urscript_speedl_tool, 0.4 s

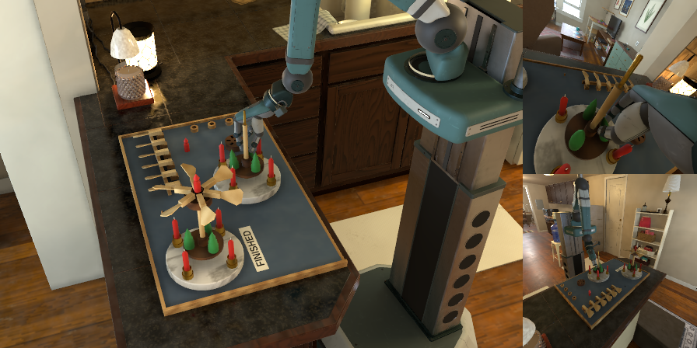R -52 977 1267, -10 97 -24, -93 0 36, 2, tips 15 34 124, 16 58 125, 6 44 66. Base. Camera 2008, -1 65 76, 100 1 0

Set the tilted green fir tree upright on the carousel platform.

speedl(in_tool([-0.022, -0.001, -0.008, -0.02, 0.00, 0.05]), a=5)
rq_move(255)
set_thumb([0.000, 0.000, 0.000])
set_index([0.000, 0.000, 0.000])
set_middle([0.000, 0.003, -0.009])
set_base([0.000, 0.000, 0.000])
